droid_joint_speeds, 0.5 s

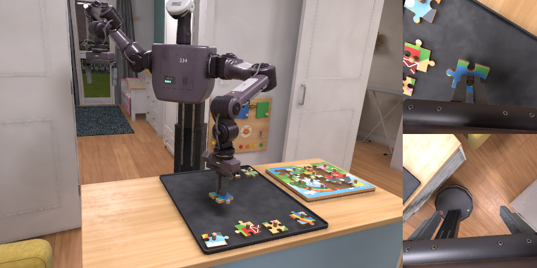R joints -9 135 36 125 -75 48 150, 367 -249 384, 0 0 -100, 0 -100 0, 110. L joints 88 44 -105 65 -74 5 83, 572 343 86, 0 1 -100, -50 -87 -1, 11. Torso joints 762. Base. Camera 1464 525 547, -92 -27 -28, -29 95 5

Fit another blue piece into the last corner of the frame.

[-0.01, 0.01, 0.00, -0.01, 0.00, 0.00, 0.00, 0.00, -0.12, 0.96, 0.17, 0.98, -0.03, -0.27, 0.84, 1.00, 0.000, 0.000, 0.000, 0.000]
